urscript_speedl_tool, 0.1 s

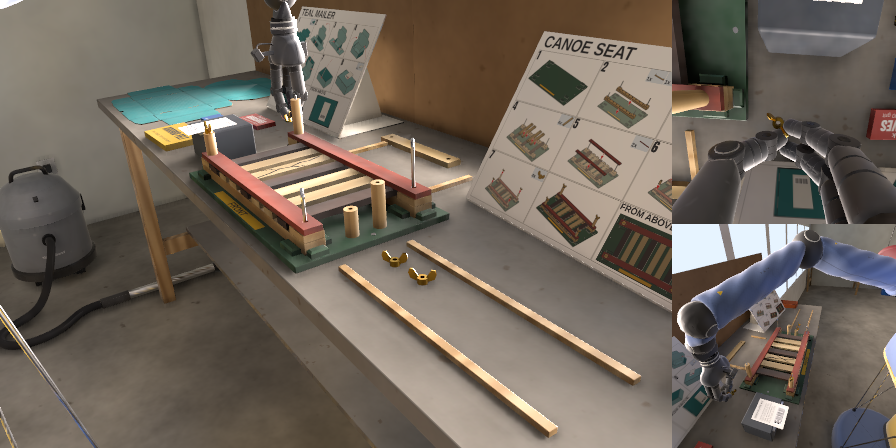R -129 351 1357, 0 100 -1, -50 1 86, 0, tips 0 -7 176, 15 8 177, -15 5 176. Base. Camera 1244, -3 43 90, 100 8 0

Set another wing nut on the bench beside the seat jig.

speedl(in_tool([-0.002, 0.002, 0.132, 0.00, 0.00, 0.00]), a=5)
rq_move(255)
set_thumb([0.000, 0.000, 0.000])
set_index([0.000, 0.000, 0.000])
set_middle([0.000, 0.000, 0.000])
set_base([0.000, 0.000, 0.00])
